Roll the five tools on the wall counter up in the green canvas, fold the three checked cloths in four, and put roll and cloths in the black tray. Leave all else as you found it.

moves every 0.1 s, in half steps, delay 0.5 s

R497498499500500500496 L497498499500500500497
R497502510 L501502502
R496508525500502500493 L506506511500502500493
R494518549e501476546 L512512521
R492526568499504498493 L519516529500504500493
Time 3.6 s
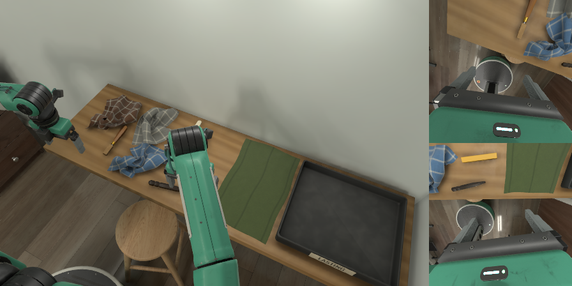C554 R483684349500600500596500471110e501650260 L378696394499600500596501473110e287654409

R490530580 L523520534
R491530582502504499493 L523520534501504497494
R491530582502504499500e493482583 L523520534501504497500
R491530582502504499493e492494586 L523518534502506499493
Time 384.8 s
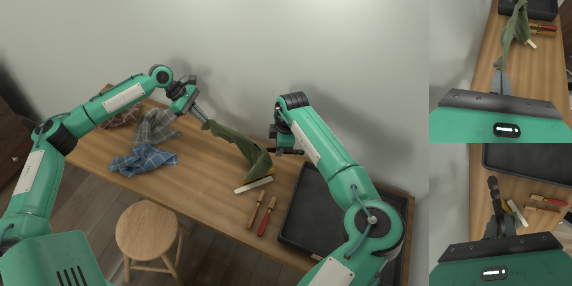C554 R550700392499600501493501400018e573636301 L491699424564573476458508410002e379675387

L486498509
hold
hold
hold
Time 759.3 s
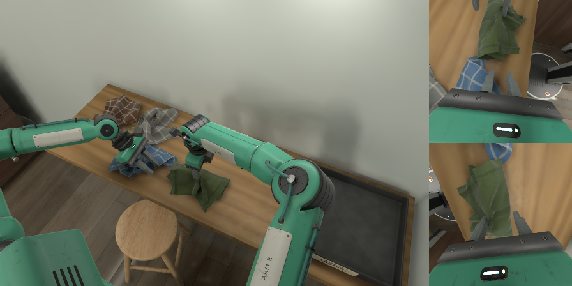C554 R486719385501600500536500593059e545633320 L446723390559577477463500407027e329666365

R500502494504502499500e507560502
R495498491511500496500e508524497
R490496484521500493500e511498494
R487498481528500490500e514486491
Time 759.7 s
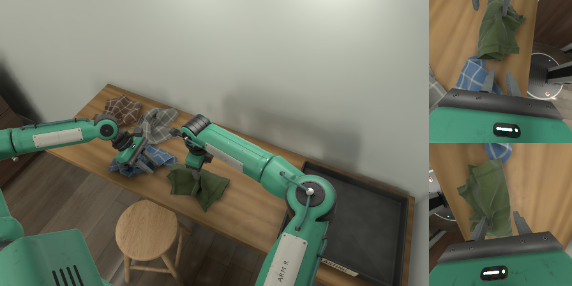C554 R486719386501600500536500593059e551646320 L446723390559577477463500407027e329666365

R486504479531498487500e513544493 Le503506501
R488502483531498487500e507630491
R490506484526500491500e494656489
R495508485521502493500e486616490
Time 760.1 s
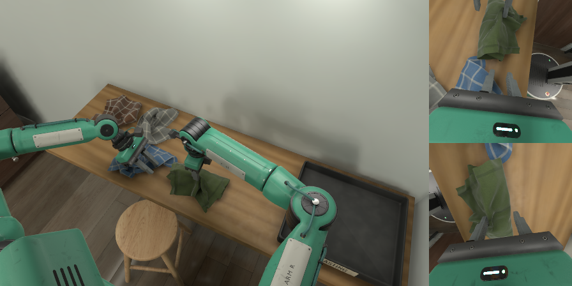C554 R485719384503600507537492593059e555658319 L446723390559577477463500407027e329666365

R493506486516500492500e488578489
R493512486514500493500e486564490
R493514487513500493500e485552493
R495514491511500496500e491538493
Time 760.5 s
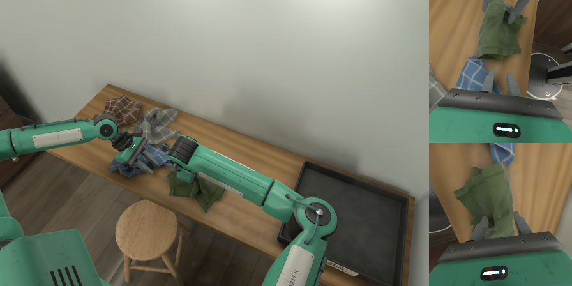C554 R483719381510596527535471589059e557669318 L446723390559577477463500407027e329667365

R497510492509500497500e494528494
R498508494508500497500e492520496
Re495512498
R501502496502500499497
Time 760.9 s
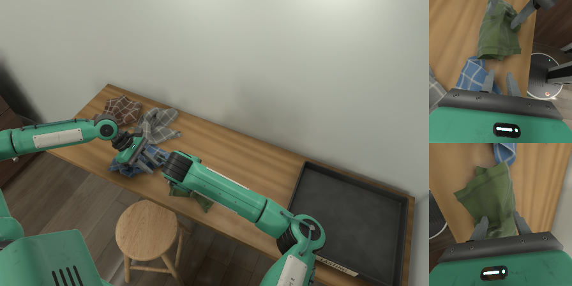C554 R481722379515591539533458585059e554691315 L446723390559577477463500407027e329667365

R501498497
hold
hold
hold
